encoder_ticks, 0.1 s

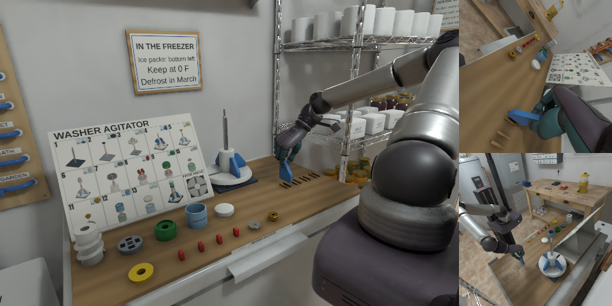R joints 86 57 67 96 -14 56 -109, 464 -207 98, 25 -5 -97, 19 98 0, 1, tips 14 34 124, 16 56 125, 6 44 69, -10 40 61, -21 40 56. Torso joints 681. Base. Camera -32 487 432, 71 -63 -33, -67 -74 -4
3025,2696,2812,3146,1893,2682,812,1,14,34,124,16,56,125,6,44,69,-10,40,61,-21,40,56,681,0,0,2048

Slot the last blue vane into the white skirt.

2999,2590,2810,3188,1933,2622,961,0,16,51,118,19,38,118,6,44,67,-10,40,59,-21,40,54,681,0,0,2048
